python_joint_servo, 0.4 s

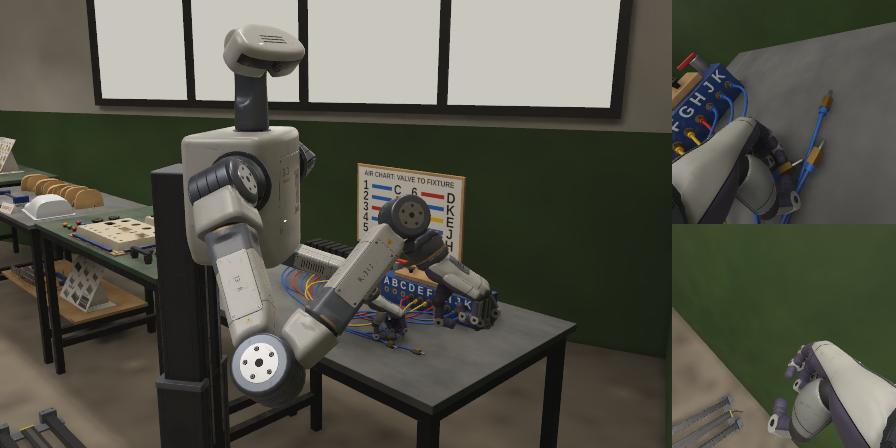R joints 27 38 -14 127 34 -103 32, 498 -257 317, 0 0 -100, 100 0 0, 16, tips 17 25 106, 17 69 108, 6 44 74, -10 41 66, -22 40 60. L joints -39 29 12 111 19 -39 29, 308 405 -1, 2 -10 -100, -94 -34 1, 9, tips 17 -25 106, 19 -54 108, 6 -43 74, -10 -40 66, -21 -40 59. Torso joints 885. Base. Camera 479 -1259 728, -19 96 -22, 98 20 0
right.servo_j([0.473, 0.658, -0.239, 2.222, 0.590, -1.803, 0.562])
right.gripper.move(0.016)
right.move_thumb(0.017, 0.025, 0.106)
right.move_index(0.017, 0.069, 0.108)
right.move_middle(0.006, 0.044, 0.074)
right.move_ring(-0.010, 0.041, 0.066)
right.move_little(-0.022, 0.040, 0.060)
left.servo_j([-0.688, 0.507, 0.208, 1.933, 0.339, -0.677, 0.500])
left.gripper.move(0.009)
left.move_thumb(0.017, -0.025, 0.106)
left.move_index(0.019, -0.054, 0.108)
left.move_middle(0.006, -0.043, 0.074)
left.move_ring(-0.010, -0.040, 0.066)
left.move_little(-0.021, -0.040, 0.059)
torso.move(0.885)
base.move(0.000, 0.000, 0.000)

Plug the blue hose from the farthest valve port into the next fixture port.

right.servo_j([0.485, 0.651, -0.249, 2.212, 0.585, -1.805, 0.561])
right.move_middle(0.006, 0.044, 0.075)
left.servo_j([-0.681, 0.492, 0.202, 1.908, 0.325, -0.650, 0.497])
left.gripper.move(0.000)
left.move_thumb(0.021, -0.056, 0.090)
left.move_index(0.025, -0.029, 0.088)
left.move_middle(0.006, -0.044, 0.070)
left.move_ring(-0.010, -0.040, 0.062)
left.move_little(-0.021, -0.040, 0.056)
